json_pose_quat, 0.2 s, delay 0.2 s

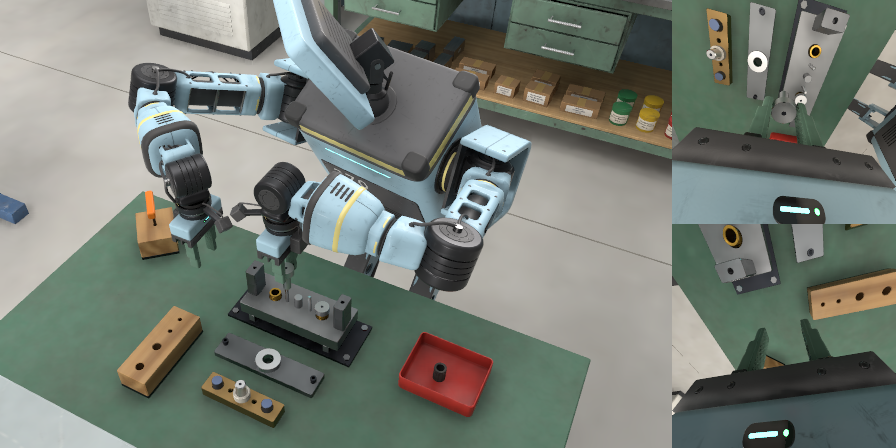R 490 -160 187, -1 0 -100, 99 17 -1, 46. L 455 36 230, 0 0 -100, -99 -15 0, 31. Base. Camera 1128 655 1212, -58 -43 -69, -60 80 0
{"right": {"position": [0.490, -0.160, 0.187], "rotation": [0.003, -0.644, -0.765, 0.003], "gripper": 0.046}, "left": {"position": [0.455, 0.036, 0.230], "rotation": [0.001, -0.759, 0.651, 0.001], "gripper": 0.031}, "base": [0.000, 0.000, 0.000]}

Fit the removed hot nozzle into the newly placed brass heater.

{"right": {"position": [0.546, -0.243, 0.184], "rotation": [0.000, -0.644, -0.765, 0.003]}, "left": {"position": [0.414, -0.034, 0.222], "rotation": [-0.004, -0.762, 0.647, 0.002], "gripper": 0.026}}
